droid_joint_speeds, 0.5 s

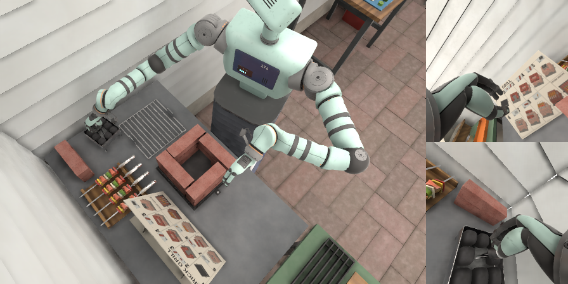R joints 25 42 2 73 43 -80 55, 539 -523 125, 0 0 -100, 81 -58 0, 0, tips 15 42 98, 19 48 103, 5 46 101. L joints 73 65 -63 130 55 -87 106, 501 130 366, 41 -7 -91, -89 15 -42, 24, tips 13 -21 105, 20 -57 105, 5 -57 106. Torso joints 315. Base. Camera 805 186 1295, -39 -17 -91, -52 85 6

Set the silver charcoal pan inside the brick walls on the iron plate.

[0.01, 0.00, 0.00, 0.00, 0.00, -0.01, 0.00, 0.56, -0.005, -0.073, 0.022, 0.003, 0.046, 0.010, 0.001, 0.044, 0.012, 0.00, 0.00, 0.00, 0.00, 0.00, 0.00, 0.00, 0.71, 0.000, 0.000, 0.000, 0.000, 0.000, 0.000, 0.000, 0.000, 0.000, 0.000, 0.000, 0.000, 0.000]
